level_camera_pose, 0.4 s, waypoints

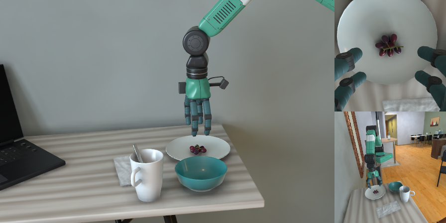R 70 492 1221, -1 100 0, 14 0 -99, 70, tips 18 -43 147, 18 43 147, -18 42 147, -18 -43 147. Camera 1334, -1 34 94, 100 4 0
R518623555499600500514500401070t500500500i500500500m500500500r500500500

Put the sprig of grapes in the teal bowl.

R518625556500600500518500402070i500501500
